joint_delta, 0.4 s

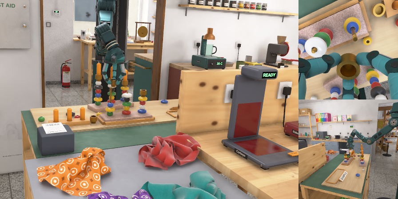R joints -11 44 78 33 -96 134, 599 161 203, 0 -1 -100, -37 -93 1, 28, tips 0 -21 152, 19 11 152, -20 12 152. Torso joints 775. Base. Camera 2102 447 525, -96 -7 -26, -9 99 6

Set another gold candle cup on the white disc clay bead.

R437531425515526455485t500510496i489494495m512492494 B500500500
